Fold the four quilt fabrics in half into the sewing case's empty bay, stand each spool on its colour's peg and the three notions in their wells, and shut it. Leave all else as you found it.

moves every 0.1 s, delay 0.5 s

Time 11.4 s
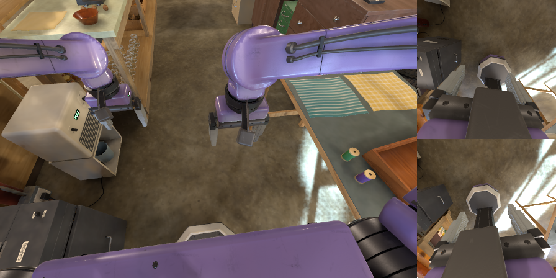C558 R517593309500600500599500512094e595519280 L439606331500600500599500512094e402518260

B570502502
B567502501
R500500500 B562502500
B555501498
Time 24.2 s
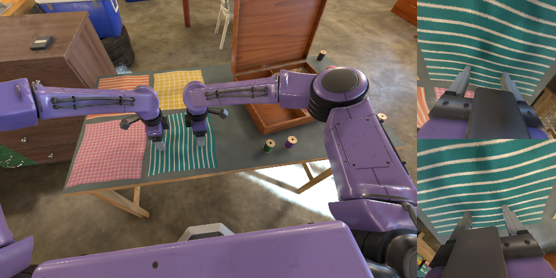C557 R492645346500600500486500599070e566564318 L455645341500600500514500401070e403549290

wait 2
L500501501
L500502501
L500504501
L500504500
L500505500
L500504500
hold
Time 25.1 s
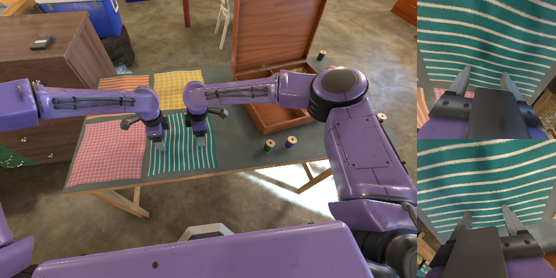C557 R492645346500600500486500599070e566564318 L455645341500600500514500401070e403549290

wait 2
R500504500500500500495 L500503500500500500495
hold
R500503500 L499503501500500500495
R500503501500500500495
L499503501500500500495
R500503501501500500495
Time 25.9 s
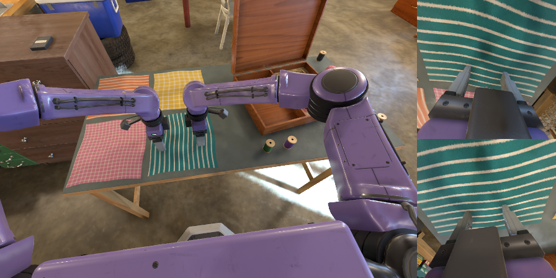C557 R492645347500600500486500599070e566564318 L455645341500600500514500401070e403549290

L500503501500500500495
R500503501500499500495
L500503501500500500495
R500503502500500500495
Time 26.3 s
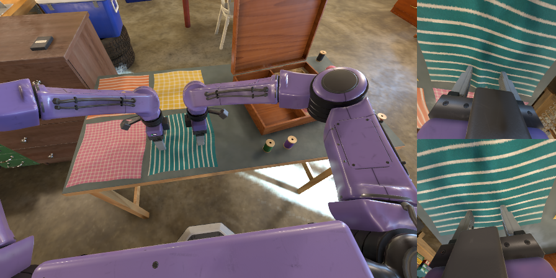C557 R492645346500600500486500599062e566564318 L455645341500600500514500401062e403549290

L499504501500500500495
R500503501501500500495
L499503501500500500495
R500503501500500500495
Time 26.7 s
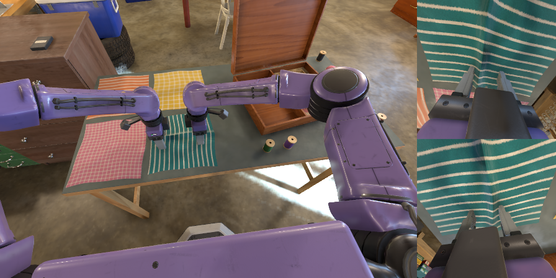C557 R492645346500600500486500599053e566564318 L455645341500600500514500401053e403549290

L499503501500500500495
R500503502500500500495
L500503501500500500495
R501504502500500500495
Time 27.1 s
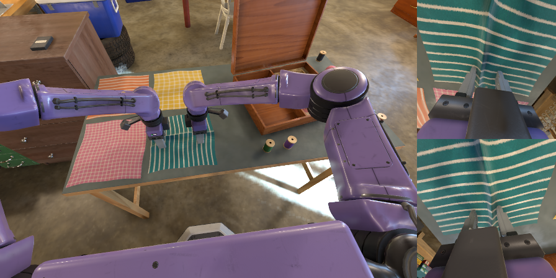C557 R492645346500600500486500599045e566564318 L455645341500600500514500401045e403549290

L500504501500500500495
R501503501500500499495
L500503501500500500495
R500503501500500499495
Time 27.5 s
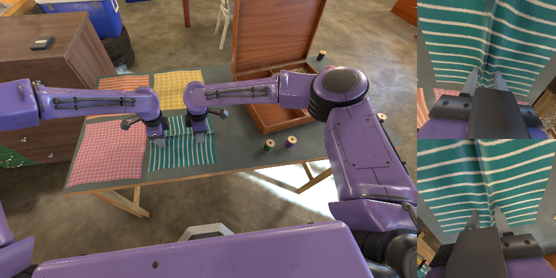C557 R492645346500600500486500599036e566564318 L455645341500600500514500401037e403549290

R500504501500500500500 L499503501500500500495
R500504501500500500495
L499503501500500500495
R500503501500500500495
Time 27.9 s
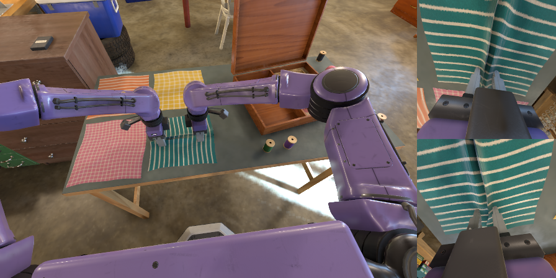C557 R492645346500600500486500599028e566564318 L455646341500600500514500401028e403549291

L500503501500500500495
R500504501500500500495
L500503501500500500497
R500503500500500500496
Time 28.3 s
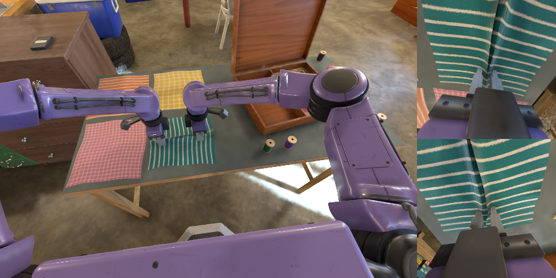C557 R492645346500600500486500599020e566564318 L455645341500600500514500401020e403549290

L499503501500500500497
R500503500500500500497
R500504500
R500504500500500500497
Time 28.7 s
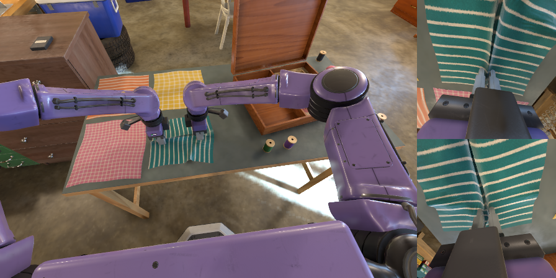C557 R492645346500600500486500599014e566564318 L455645341500600500514500401012e403549290

R500504500500500499505 L499503501500500500497
hold
R500503500500500499505
L499504500500500500505
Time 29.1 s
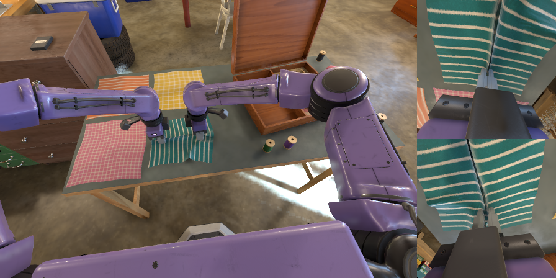C557 R492645346500600501486499599012e566564318 L455645341500600500514500401003e403549290

R500504500499500500505
L499503500
hold
hold
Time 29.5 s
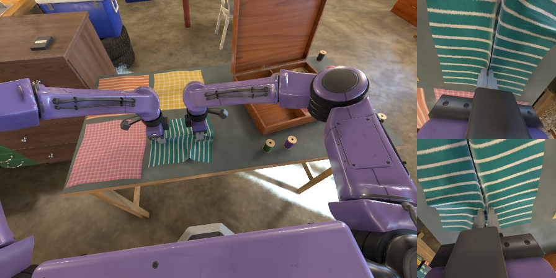C557 R492645346500600501486499599011e566564318 L455645341500600500514500401003e403549290

hold
R500503500
hold
hold
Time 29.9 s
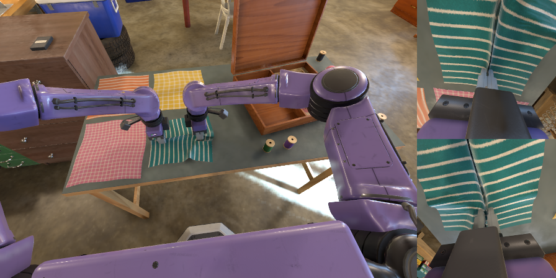C557 R492645346500600500486500599010e566564318 L455645341500600501514501401003e403549290

R500504500
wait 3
R500498500500500500504 L499498501499500500504
R500492500 L499492500
R501484501500500500504 L499483501
R501475501500500500504 L500475500
R501470500500500500504 L500470499
R501469499e504485497 L500469499
R500469500e503486497 L500470500
R500470500e503487497 L500470500
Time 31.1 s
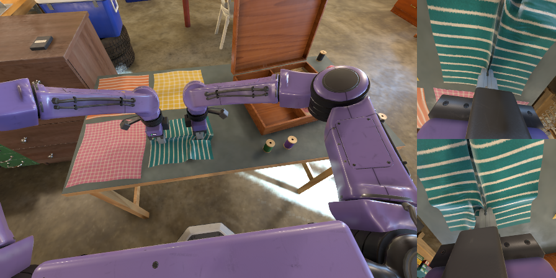C558 R492645346500600500486500599004e566563317 L455645341500600500514500401003e403549290

R500470500e501487497 L500470500
R500470500 L500469500
R501469500 L500469500
R501469500 L499469500e498490492
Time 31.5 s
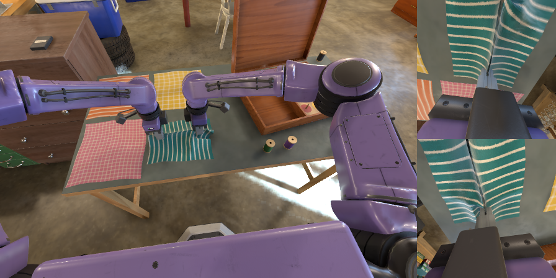C558 R492636346500600500486500599003e567558317 L455636341500600500514500401003e402544287

R500469500 L499470500e499490493
R500470500 L500470500e499490493
R500470500 L500470500e501489493
R501470500500499499500 L500469500e502489493
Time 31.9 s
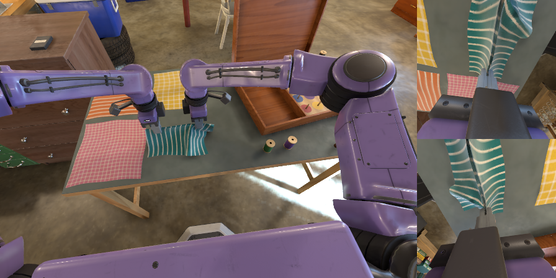C558 R492627346500600500486500599003e569554315 L455626341500600500514500401003e402540284

R501470499 L500469500e502489493
R501470500 L500470500e502490493
R500475500 L500475499
R500480500 L499481500
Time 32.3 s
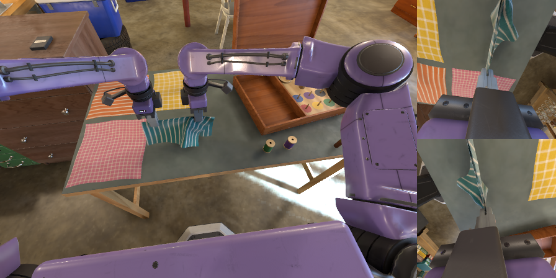C558 R492617346500600500486500599003e569549314 L455617341500600500514500401003e401536282

L499489500
hold
L500498500
hold
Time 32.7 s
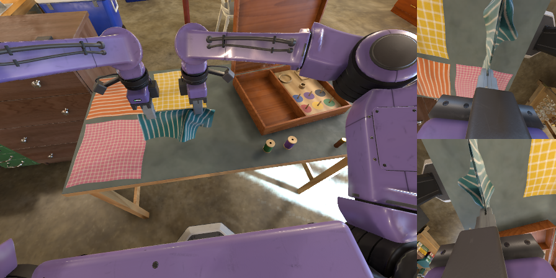C558 R492607346500600500485500599003e569544312 L455607341500600500514500401003e401533279

hold
hold
hold
hold
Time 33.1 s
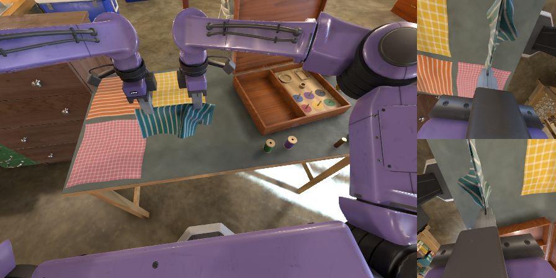C558 R492602346500600500485500599003e568542311 L455602341500600500514500401003e402531278

hold
hold
hold
hold
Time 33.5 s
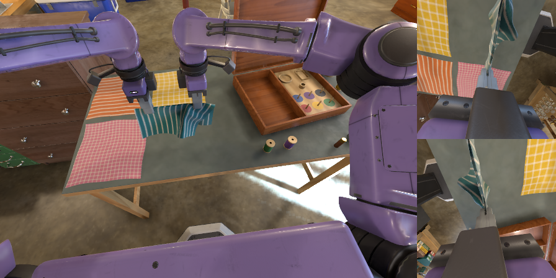C558 R492602346500600500485500599003e568542311 L455601341500600500514500401003e402531278

hold
hold
hold
hold
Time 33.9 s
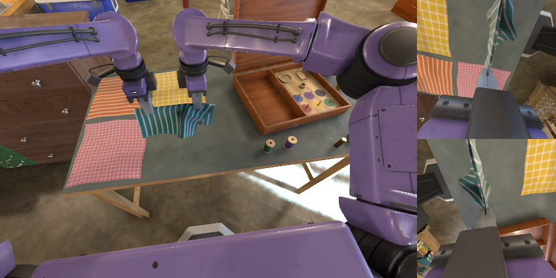C558 R492602346500600500485500599003e568542311 L455601341500600500514500401003e402531278

R494499494500503500500 L493499497500502501500
R486498487500507500500 L486498495500506501500
R476496477500511500500 L477497491500510500500
R467495470500515500500e477488495 L470496488500514500500
R462494465500517500500e473487494 L466496486500516500500
R461495463500517500500 L465495486500517500500
R461495464500517500500 L465495486500517500500
R462496464500517501500 L465495486499518501500e473515479
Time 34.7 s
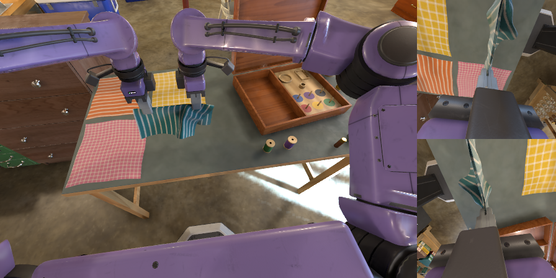C558 R491602345500600500488500599003e567541311 L453601340500600500512500401003e400531277

R461495464500518501500 L465496486499518501500e475516479
R461495463500518501500 L465496486500518501500
R461495464500518500500 L464496486500517500500
R462495465500517500500e466491483 L466495486500517500500
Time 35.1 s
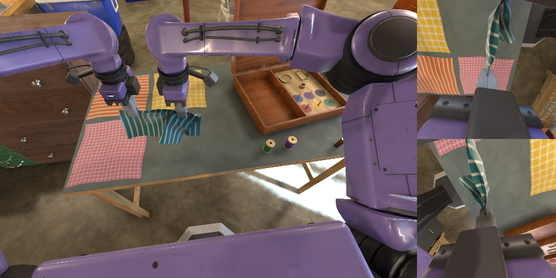C558 R482600336501600500503500600003e559537309 L445600337500600500498500400003e392533271

R468496470500515501500 L471496488500514500500
R475497477500511501500 L478497491500511500500
R486498486 L487499495
R494499493499503500500
